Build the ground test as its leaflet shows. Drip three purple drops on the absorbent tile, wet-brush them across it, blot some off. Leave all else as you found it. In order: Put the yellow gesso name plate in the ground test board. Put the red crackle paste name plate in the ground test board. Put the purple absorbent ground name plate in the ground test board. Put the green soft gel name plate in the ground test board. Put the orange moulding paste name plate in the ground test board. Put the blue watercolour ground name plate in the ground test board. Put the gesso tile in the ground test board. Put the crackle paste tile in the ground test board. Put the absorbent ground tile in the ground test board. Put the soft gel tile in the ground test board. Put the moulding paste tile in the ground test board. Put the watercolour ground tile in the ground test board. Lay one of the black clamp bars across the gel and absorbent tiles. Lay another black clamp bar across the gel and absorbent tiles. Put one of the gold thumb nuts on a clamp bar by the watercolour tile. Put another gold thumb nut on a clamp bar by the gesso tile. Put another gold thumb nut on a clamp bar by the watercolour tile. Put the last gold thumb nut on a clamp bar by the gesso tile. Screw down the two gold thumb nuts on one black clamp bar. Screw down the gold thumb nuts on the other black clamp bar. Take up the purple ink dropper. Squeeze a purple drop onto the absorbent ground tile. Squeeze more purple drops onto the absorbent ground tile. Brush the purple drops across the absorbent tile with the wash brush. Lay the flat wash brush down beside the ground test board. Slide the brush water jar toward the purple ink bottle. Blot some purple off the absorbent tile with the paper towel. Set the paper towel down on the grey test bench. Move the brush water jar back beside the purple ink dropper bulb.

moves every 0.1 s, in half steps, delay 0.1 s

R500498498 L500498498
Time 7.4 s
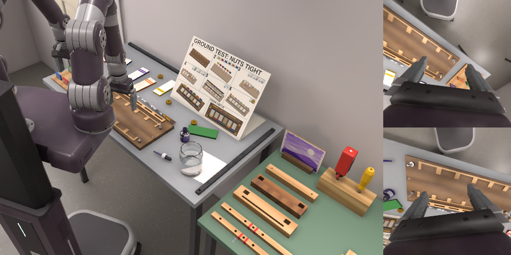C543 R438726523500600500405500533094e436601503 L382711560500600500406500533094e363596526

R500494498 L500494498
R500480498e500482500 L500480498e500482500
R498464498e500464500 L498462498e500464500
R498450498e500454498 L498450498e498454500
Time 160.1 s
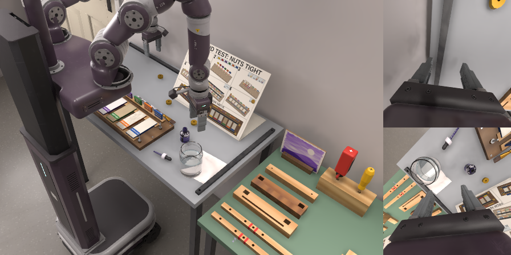C543 R513712482500600500465500594066e499586483 L457742656500600500429500429068e423640614

hold
hold
hold
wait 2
L498524500
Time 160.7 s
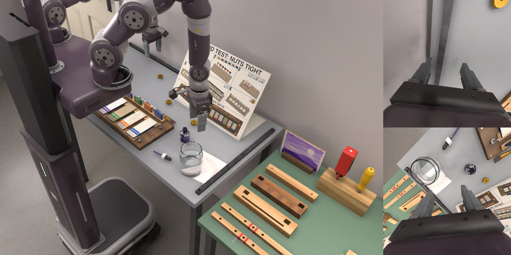C543 R513712482500600500465500594066e499586483 L458743656500600501429501429068e423641614

L496550500498500500500
L496556498
L498542500
L498522500
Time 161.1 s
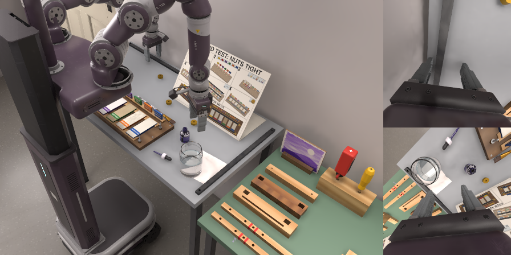C543 R513712482500600500465500594066e499586483 L458751656500600499429500429068e423650614

L496506498502500500460
L498500498502500500460
L498500498500500500460
L496500498498500500471
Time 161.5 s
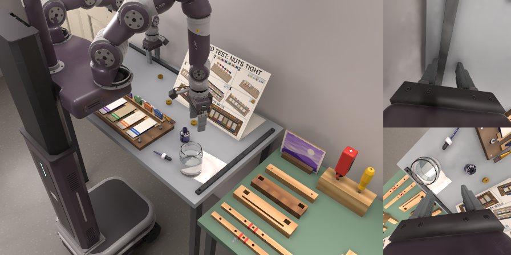C543 R513712482500600500465500594066e499586483 L458754656500600500429500429024e423653614

L496498500
L498498500500500498500
L498494500
L498476500
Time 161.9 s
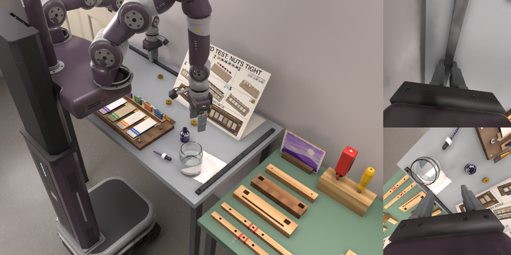C543 R513712482500600500465500594066e499586483 L458754656500600500429500429018e423653614

L496454498
L489430487
L477420468
L459436438
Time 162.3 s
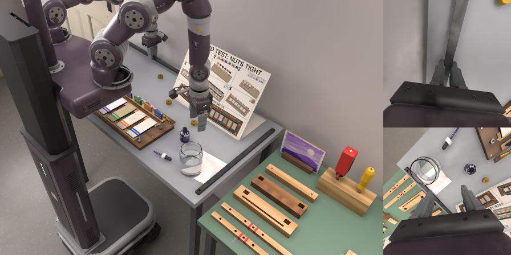C543 R513712482500600500465500594066e499586483 L457746655501600500429501429018e423643614

L441466411
L435484394
L439488388
L448488383
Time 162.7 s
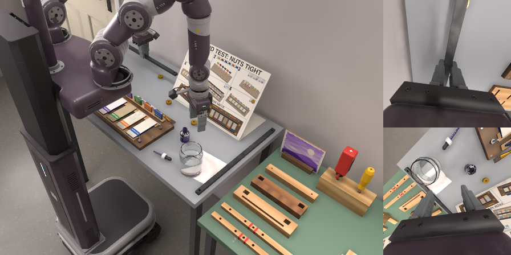C543 R513712482500600500465500594066e499586483 L446738638501600501429502429018e420623608

L458490380498500502500
L472490377
L485488376
L491488375
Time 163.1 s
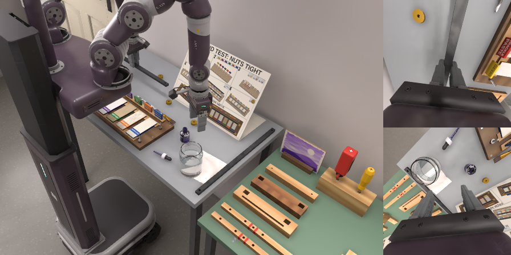C543 R513712482500600500465500594066e499586483 L438736613501600501430501429018e421613598

L495488375
L497490375
L495490375
L495488377
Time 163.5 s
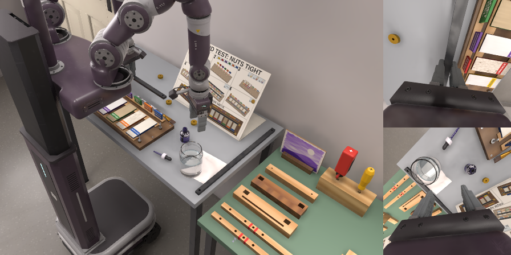C543 R513712482500600500465500594066e499586483 L437734587501600500430501429018e427608582

L496488381
L497496397
L495508417
L498520452498500500500
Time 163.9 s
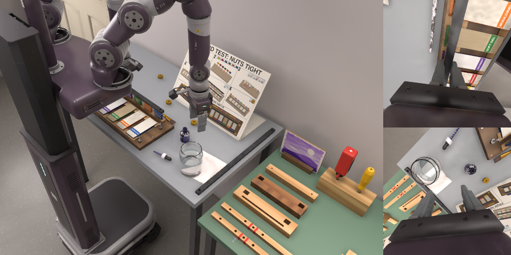C543 R513712482500600500465500594066e499586484 L436733562500600501430501429018e428607561

L500526482
L500518498
hold
hold
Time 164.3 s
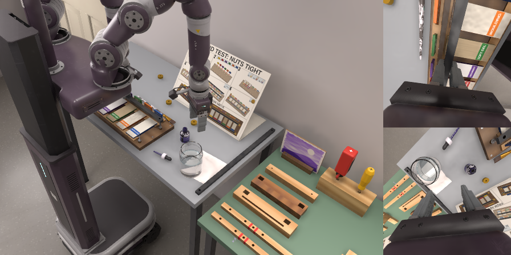C543 R513712482500600500465500594066e499586484 L436738556500600500430500429018e426612556

L498496498
hold
hold
hold
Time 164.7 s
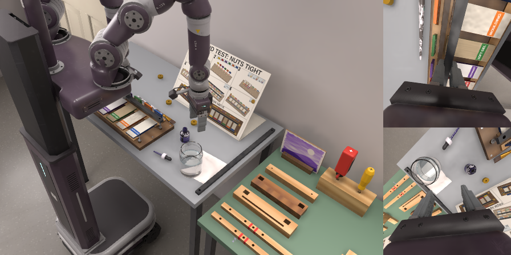C543 R513712482500600500465500594066e499586484 L436738556500600500430500429018e426612556

L498500500
L498506500
L498508500
L498508500
L498508500
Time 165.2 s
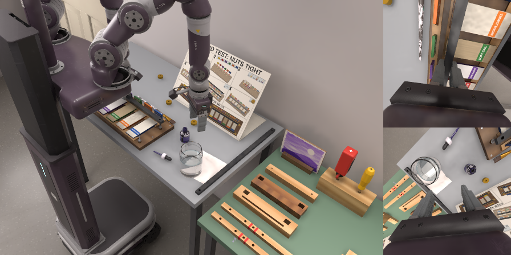C543 R513712482500600500465500594066e499586484 L436740556500600500430500429018e426613556

L496510500
L498508500
L498508500
L498508500
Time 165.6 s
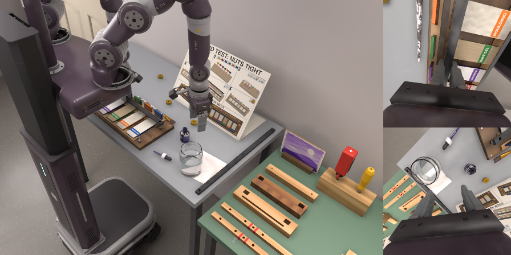C543 R513712482500600500465500594066e499586484 L436742556500600500430500429018e426616556

L498510500
L496510500
L496508500
L498508500
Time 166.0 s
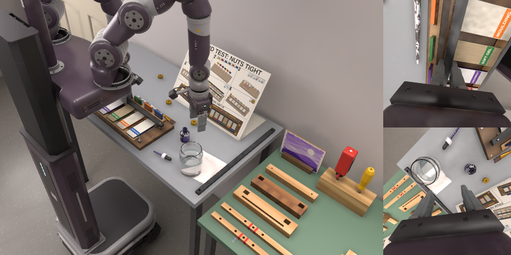C543 R513712482500600500465500594066e499586484 L436745556500600500430500429018e426618556

L498508500
L498508500
L498506500
hold
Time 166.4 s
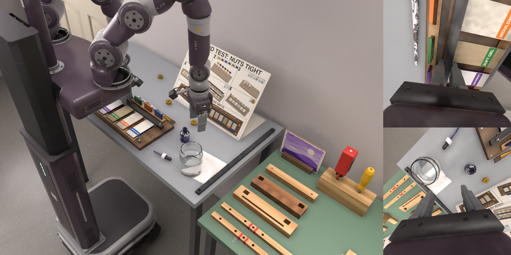C543 R513712482500600500465500594066e499586484 L436747556500600500430500429018e426621556

L498498500
hold
hold
hold
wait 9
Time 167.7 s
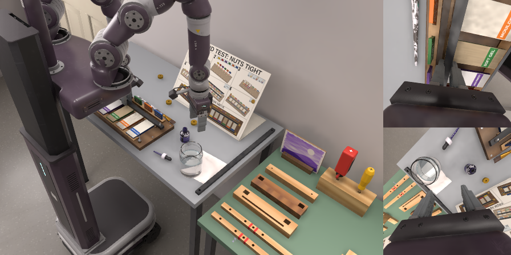C543 R513712482500600500465500594066e499586484 L436747556500600500430500429018e426621556

hold
hold
L498498500500500500510
L498498500500500500507
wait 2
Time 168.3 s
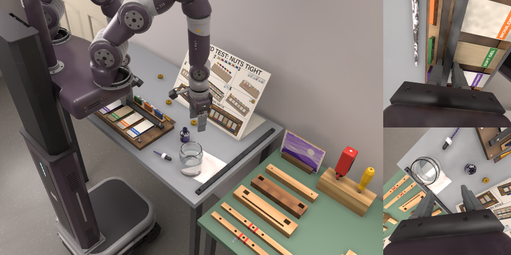C543 R513712482500600500465500594066e499586484 L436747556500600500430500429025e426621556

L496494500
L496480500
L496462502
L498448502
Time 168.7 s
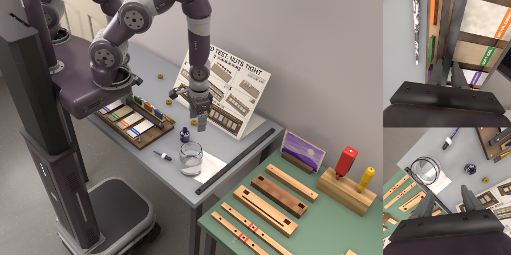C543 R513712482500600500465500594066e499586484 L436744556501600500430500429025e426619556

L498446500
L496456500
L496470500
L498486502500498502500
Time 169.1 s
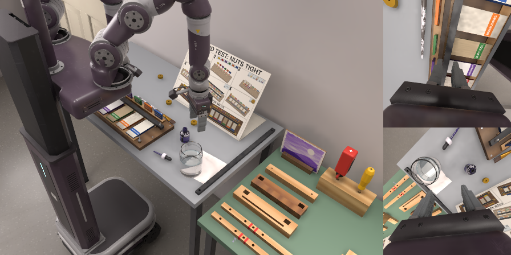C543 R513712482500600500465500594066e499586484 L436734556501600500430500429025e426607556

L498496502
hold
L498498500
B498499500
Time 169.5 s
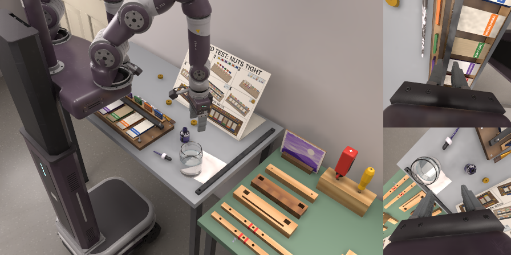C543 R513712482500600500465500594066e499586484 L436733556500600500430500428025e427607556

B490495500
B476488500
B463481500
B454477499
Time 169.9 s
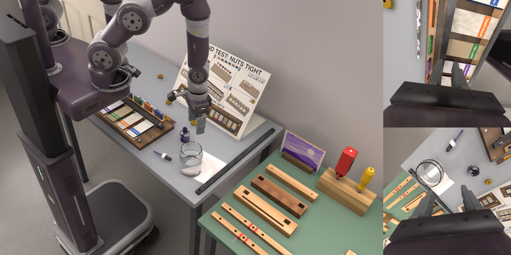C543 R511712477500600499465501594066e498586478 L434733550500600499430499428025e425607551

B451476499
B454477500
B463481500
L501502510 B476487500
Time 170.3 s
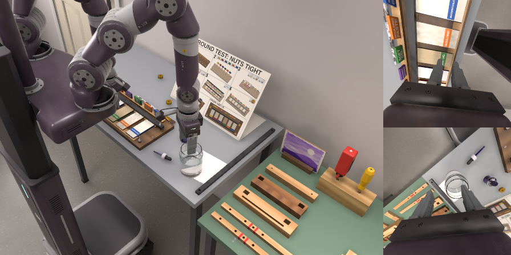C543 R503712451500600501465500594066e490586454 L426733525500600500430500428025e417607526

B489494500
hold
hold
hold
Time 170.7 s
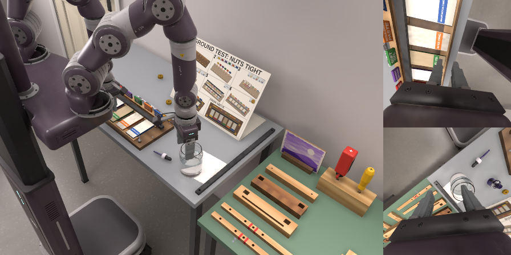C543 R503712450500600500465500594066e489586451 L426733524500600500430500428025e416607523

hold
hold
hold
hold
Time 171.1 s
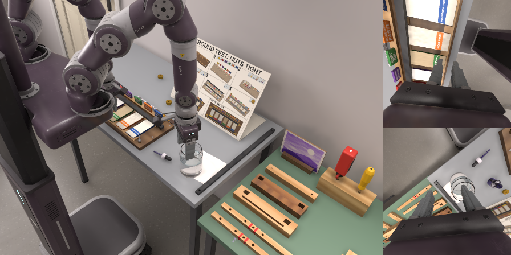C543 R503712449500600500465500594066e489586451 L426733523500600500430500428025e417607523

R500498504500500500497
R515504511500496500500
R536512521500492500493
R559522533500486500500
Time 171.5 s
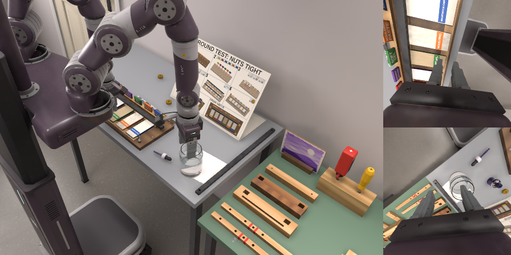C543 R505713451500600500463500593056e489587451 L426733523500600500430500428025e416607523

R574528545500478498490
R588536554500466498500
R593544558500456498492
R597550559500458498500
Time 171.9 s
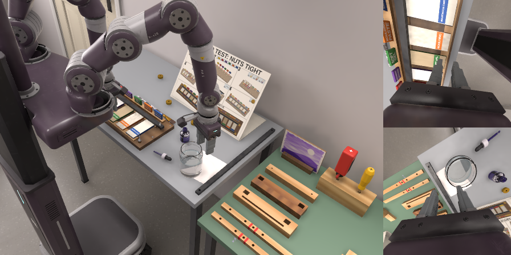C543 R522720460500600500446500584038e497595458 L426733523500600500430500428025e416607523

R595552556500468498494
R597550557502480498500
R594550554502488496496
R582548547
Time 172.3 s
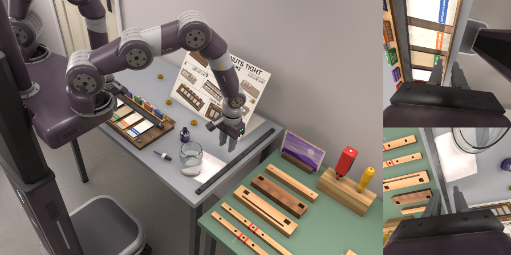C543 R543732472499600500430500571028e505613466 L426733523500600500430500428025e416607523

R565544538500498496500
R538538521
R515532507
R502520502
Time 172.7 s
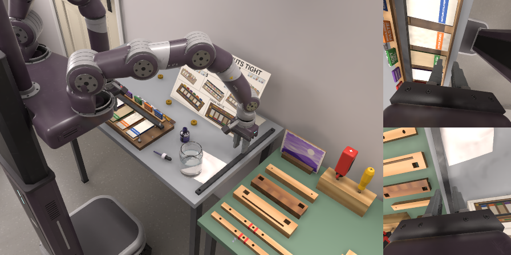C543 R555741478500600499429500570028e509630471 L426733523500600500430500428025e416607523

hold
hold
hold
hold
hold
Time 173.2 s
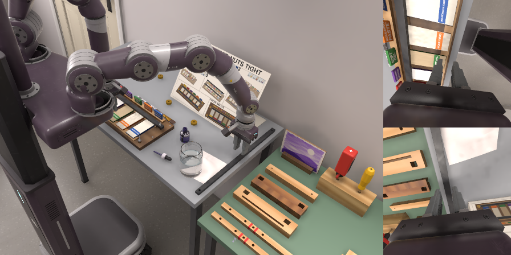C543 R555743479501600500429501570028e509633471 L426733523500600500430500428025e416607523

hold
R496522498
R496548496500500502500
R496554496
R498542498
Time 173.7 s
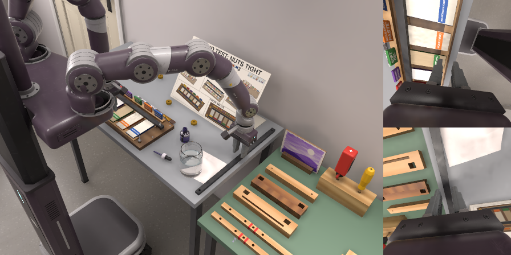C543 R555748478500600500429500570028e510638470 L426733523500600500430500428025e416607523

R498522500
hold
hold
hold
